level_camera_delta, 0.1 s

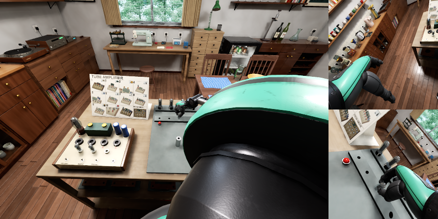R 116 595 626, 0 100 2, -48 -2 87, 11, tips 17 35 123, 24 61 125, 7 60 125, -10 40 59, -21 40 53. L -496 166 -209, 0 100 0, 77 0 -64, 96, tips 15 12 123, 21 -106 124, 4 -106 125, -13 -107 122, -28 -104 102. Base. Head -50 40. Camera 660, 1 66 75, 100 -2 0

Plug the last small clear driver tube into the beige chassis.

R498481499500500500489t501525490i498486495m498486493r500501499l500501499 L500500499 B500500500
